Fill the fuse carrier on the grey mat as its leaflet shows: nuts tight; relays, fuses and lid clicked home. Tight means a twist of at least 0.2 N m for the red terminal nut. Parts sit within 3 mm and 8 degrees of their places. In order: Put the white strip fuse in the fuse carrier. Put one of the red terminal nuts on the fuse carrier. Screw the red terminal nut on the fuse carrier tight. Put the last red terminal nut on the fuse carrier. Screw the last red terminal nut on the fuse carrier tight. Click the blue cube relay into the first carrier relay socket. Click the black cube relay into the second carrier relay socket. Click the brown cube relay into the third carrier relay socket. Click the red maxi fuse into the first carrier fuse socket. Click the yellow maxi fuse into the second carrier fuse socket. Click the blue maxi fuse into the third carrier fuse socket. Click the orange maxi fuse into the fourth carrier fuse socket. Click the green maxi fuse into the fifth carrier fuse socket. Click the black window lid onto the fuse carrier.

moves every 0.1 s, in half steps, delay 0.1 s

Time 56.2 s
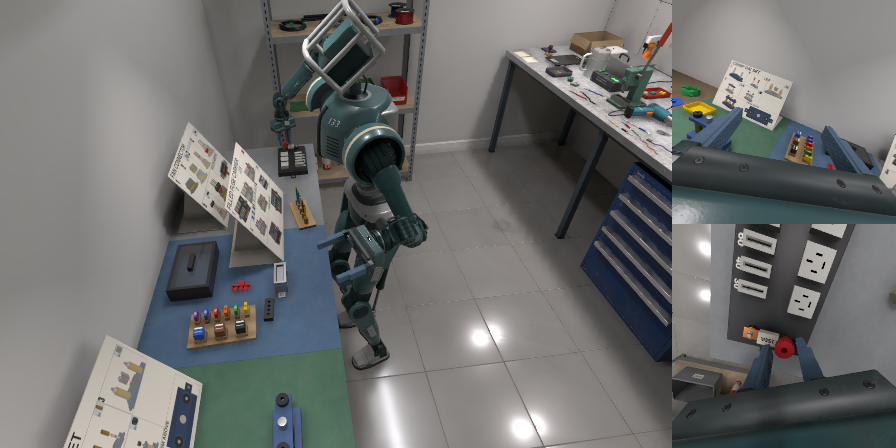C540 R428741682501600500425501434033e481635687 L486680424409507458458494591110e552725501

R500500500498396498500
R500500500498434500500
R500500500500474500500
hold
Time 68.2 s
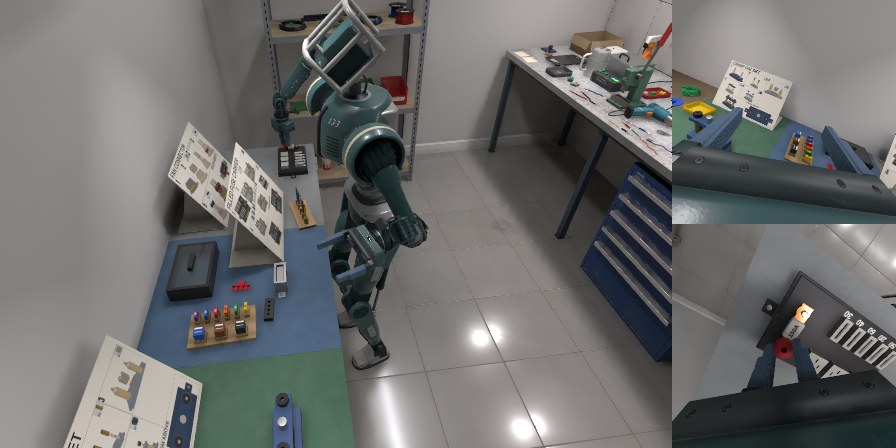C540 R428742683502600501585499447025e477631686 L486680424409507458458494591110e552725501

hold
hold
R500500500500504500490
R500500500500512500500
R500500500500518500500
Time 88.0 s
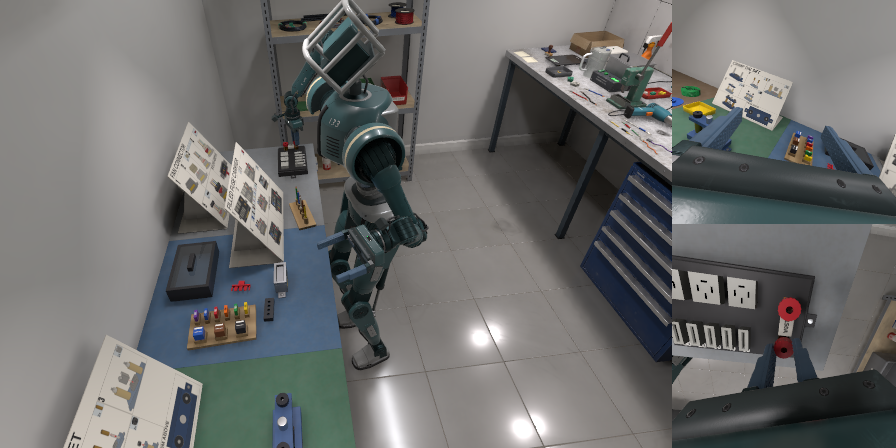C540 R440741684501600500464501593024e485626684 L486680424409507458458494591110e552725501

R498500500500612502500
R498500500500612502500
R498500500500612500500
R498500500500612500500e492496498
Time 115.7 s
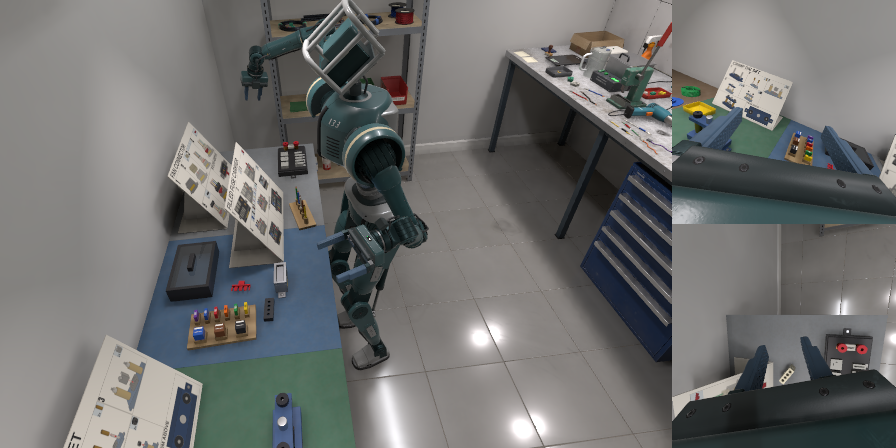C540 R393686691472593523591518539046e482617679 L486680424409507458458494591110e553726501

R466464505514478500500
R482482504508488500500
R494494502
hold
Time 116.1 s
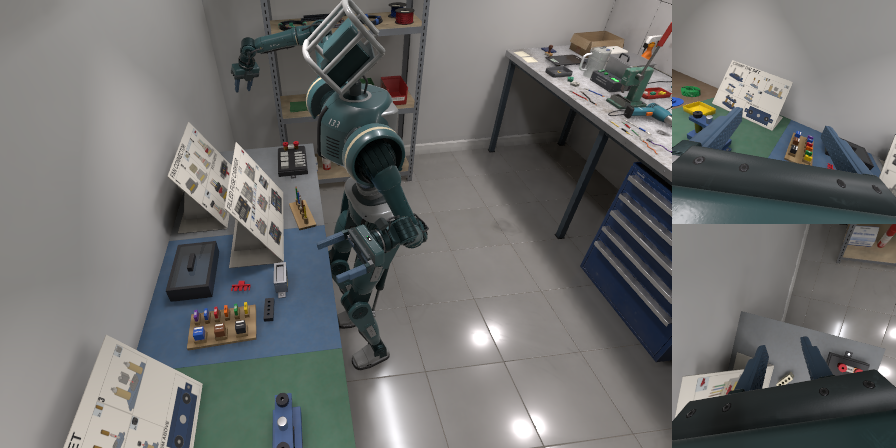C540 R385678692468591526582513556046e478618680 L486680424409507458458494591110e553726501

hold
R500500500 B500501501
B500504502
B500507505
B500512508
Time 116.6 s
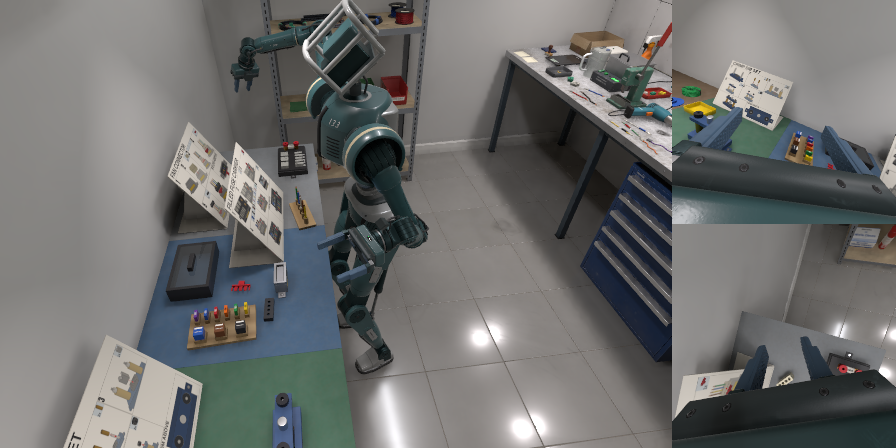C540 R385678692467591526581513557046e478618679 L486680424409507458458494590110e553726500

B500516512
B500520514
B500523516
B500526518
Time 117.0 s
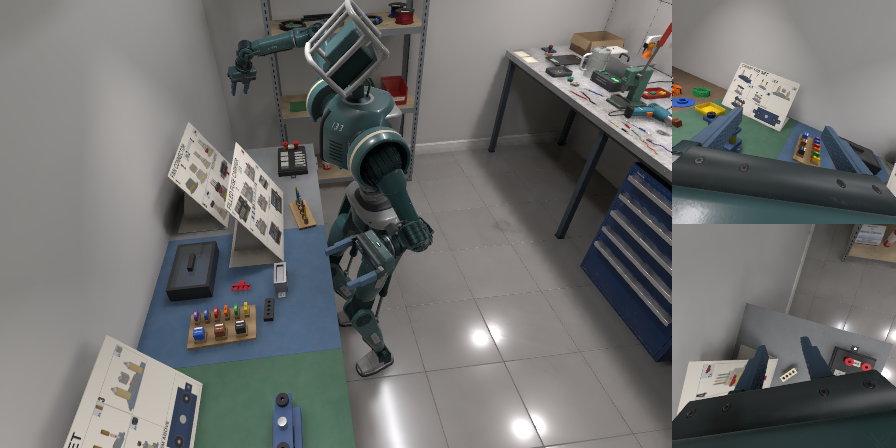C540 R383678682466591525579513559046e476618672 L493680417411507455455494589110e557726495

B499529521
B499532523
B499534524
B500536525
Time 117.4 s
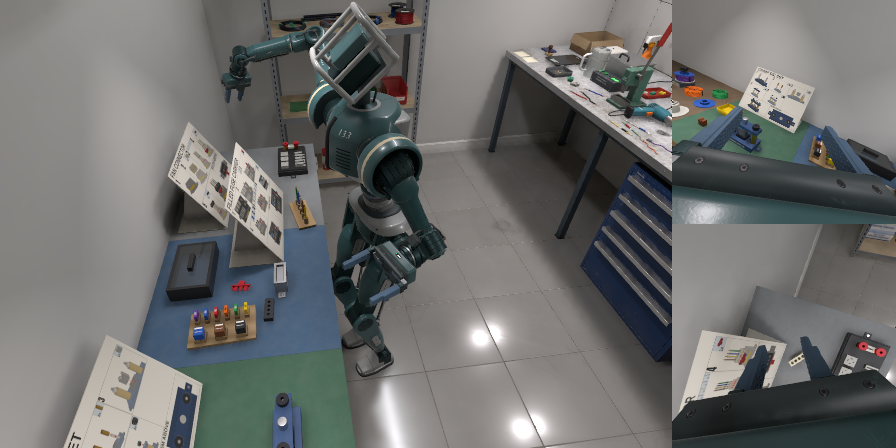C540 R380678662465591523576513564046e474618658 L505680405414507450450494586110e565726487

B499537527
B499538528
B499539528
B499540528
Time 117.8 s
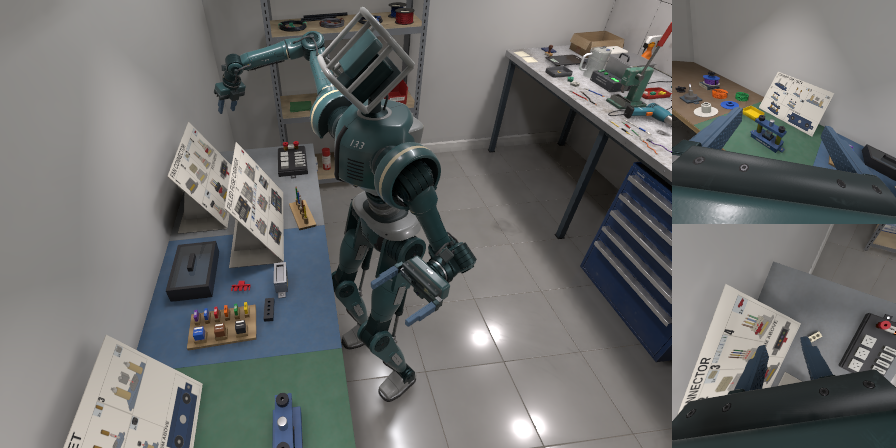C540 R378678637463591520571513570046e472617640 L523680390418507443443494582110e576726476

B499540528
B499539527
B500537526
B500536526
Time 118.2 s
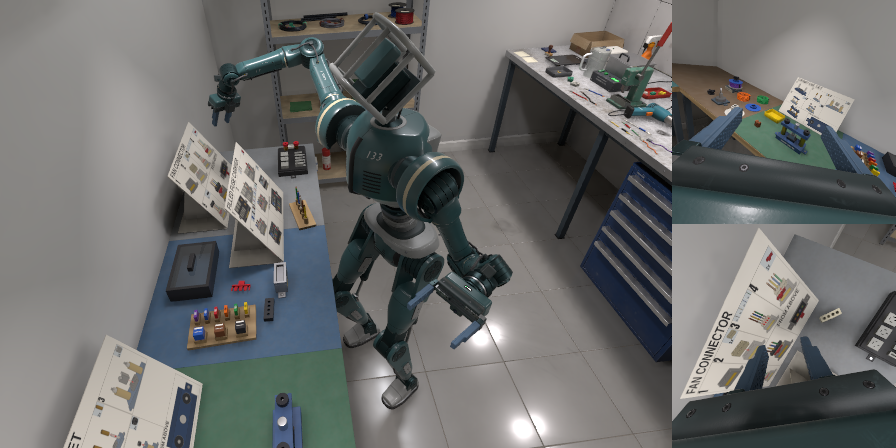C540 R378677609462591517565513575046e471617620 L543680375423507437437494577110e589726466

B499534525
B499532523
B499529521
B500527519
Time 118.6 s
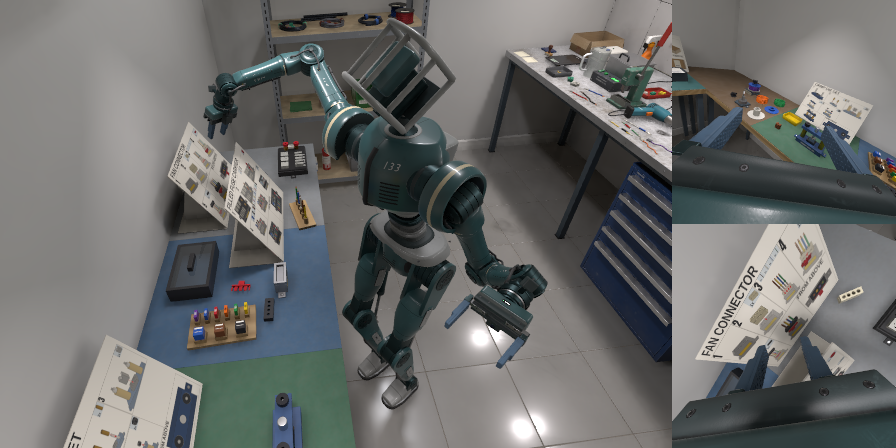C540 R380677585460591515559513580046e472617603 L562680364428507431431494572110e600726458

B500523516
B500520514
B500516512
B500512509
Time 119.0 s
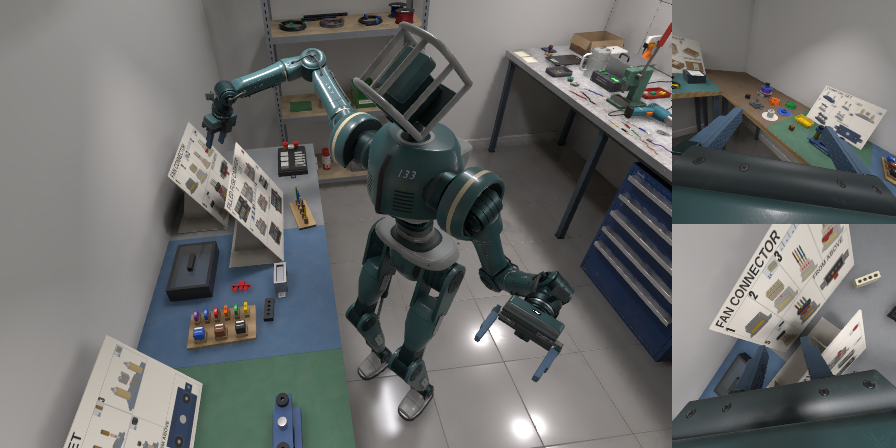C540 R383677569460591513555513583046e473617591 L575680357431507428428494569110e609726452

B500508506
B500504503
hold
hold
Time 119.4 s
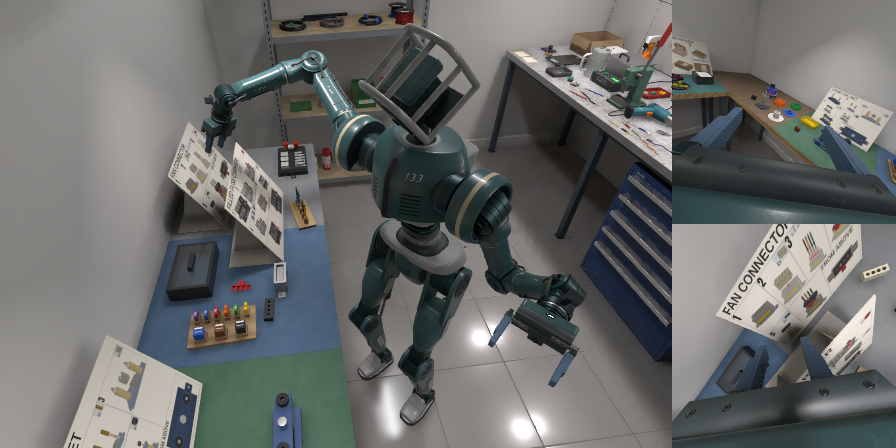C540 R384677563459591512553513584046e474617587 L580680354433507427426494567110e612726451

hold
Re497524512
Re494546524
R500502500e491556525
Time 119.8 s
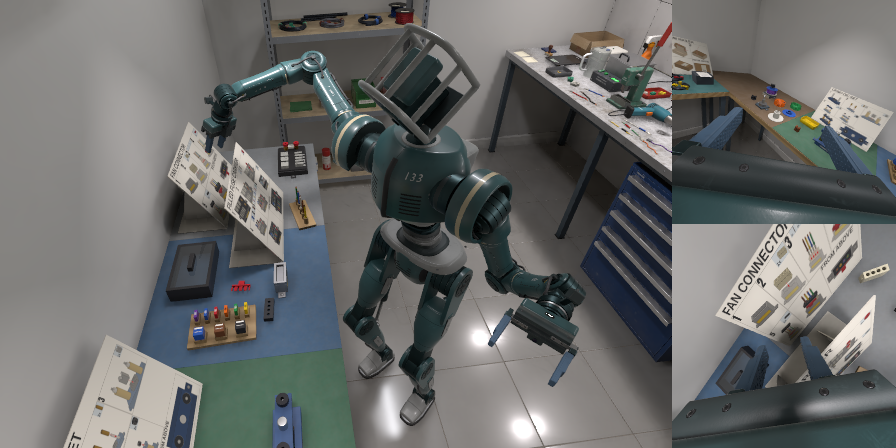C540 R384677563459591512553513584046e474619588 L580680354433507427426494567110e612726451

Re491554520
Re491552516
Re490550513
Re489548510
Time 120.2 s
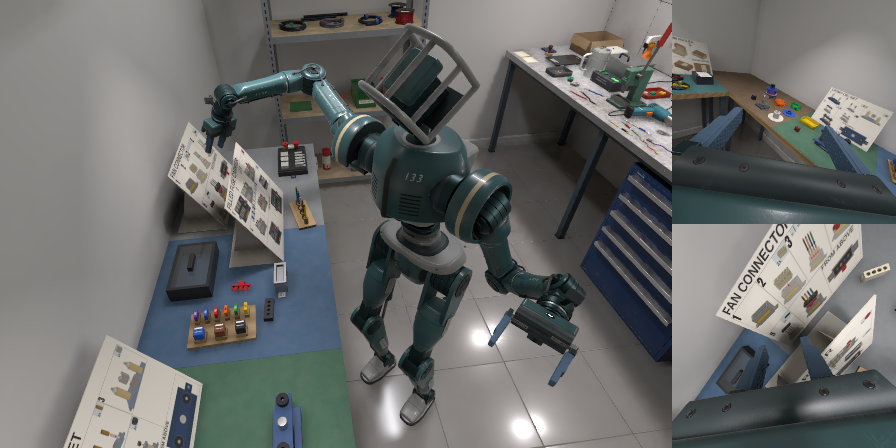C540 R383677563459591511553513584046e472631592 L580680354433507427426494567110e612726451

R500502500e490546509
Re489540504
hold
hold
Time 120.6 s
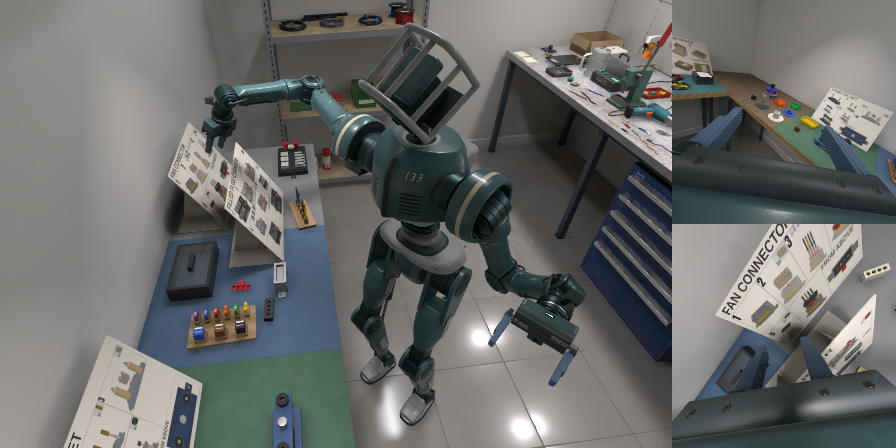C540 R383677563459591511553513584046e470640594 L580680354433507427426494567110e612726451

hold
hold
R499504478498494499500
R499510449496490500500
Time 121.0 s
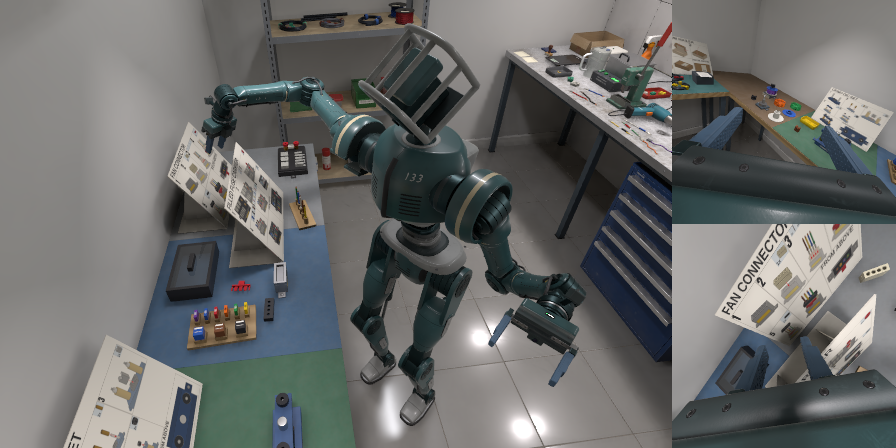C540 R383678563459591512553513584046e470641594 L580680354433507427426494567110e612726451

R496516415493486501500
R495522393490486502500
R494526377490486502500
R494528372490486502500
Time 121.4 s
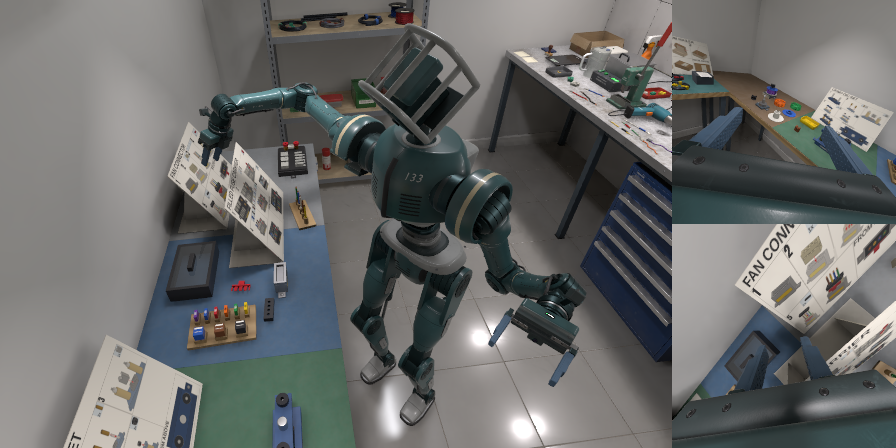C540 R383681544458591502544518588046e464644591 L580680354433507427426494567110e612726451

R493530370491484500500
R493534370493482501500
R492538371496482498500e435558429
R493538374499482497500
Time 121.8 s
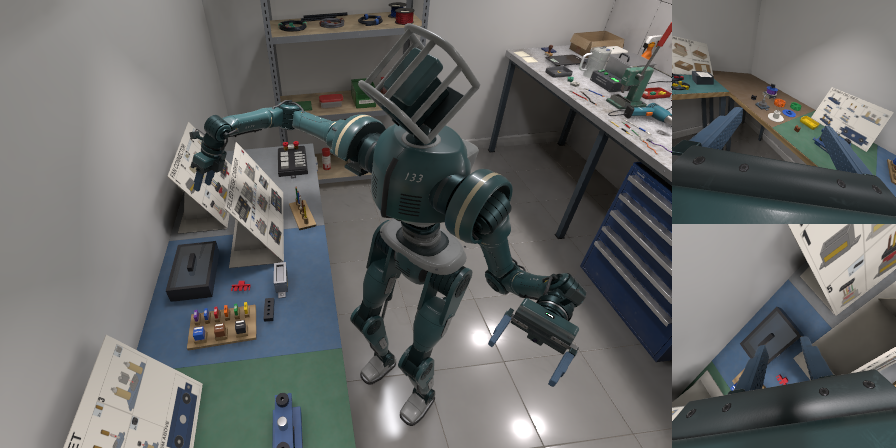C540 R381688516458590492533524591046e450656580 L580680354433507427426494567110e612726451

R493538374501480498500
R495544375503480497500
R495544375505480498500
R496546376505480498500
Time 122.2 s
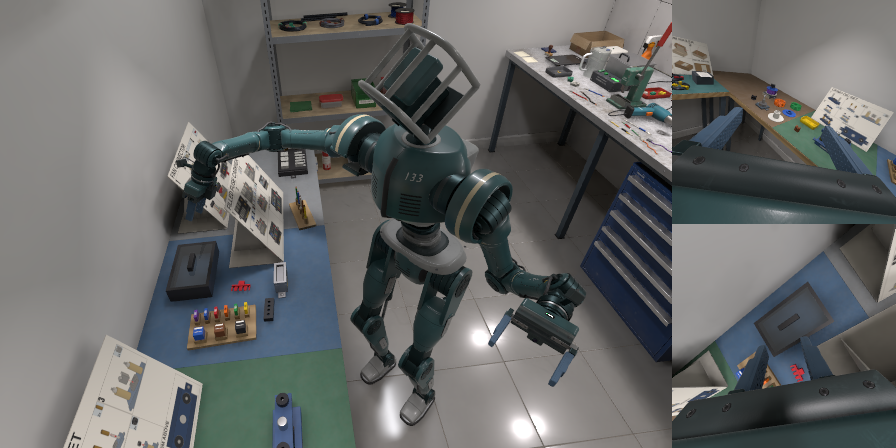C540 R380697490461591488521522595046e438667562 L580680354433507427426494567110e612726451

R499546379504480500500
R503550381506480501500
R507552381507480503500
R511556382508480506500
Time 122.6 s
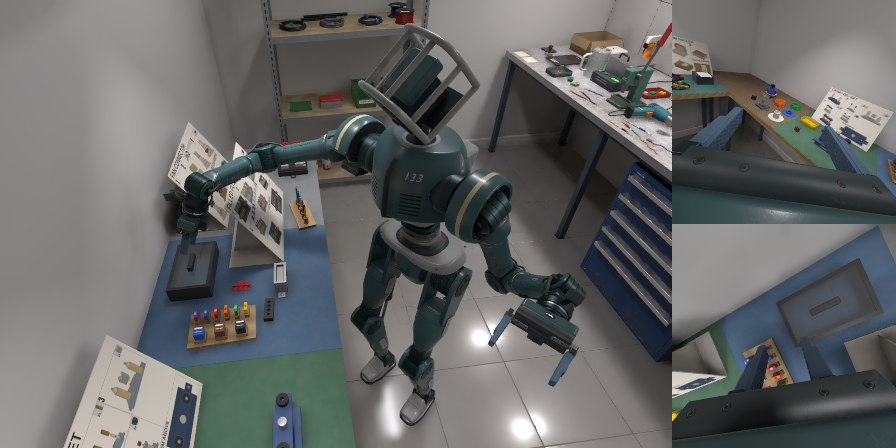C540 R380707464464592487507517598046e432674539 L580680355433507427426494567110e612726451

R516558387509482509500
R520562391510484511500
R524566392512484512500
R523570399512486512500
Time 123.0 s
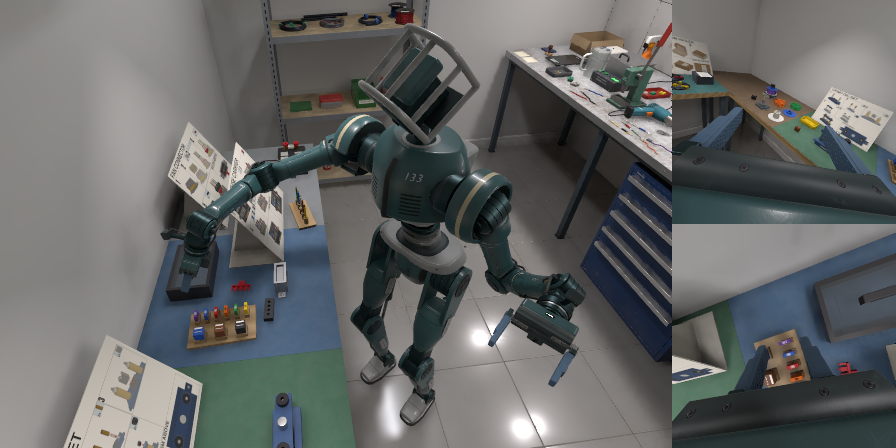C540 R383720440460591489493509599046e433678518 L580680354433507426426494567110e612726451

R519574412510488511500
R517576429507490508500
R511566455505492504500
R505550478503496503500
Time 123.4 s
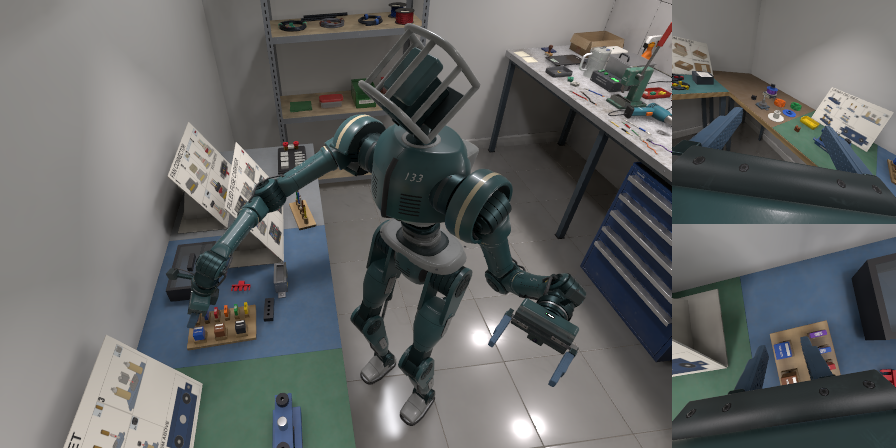C540 R388735422455589492484501599046e440681498 L580680354433507426426494567110e612726451

R500530496
hold
hold
R500500500
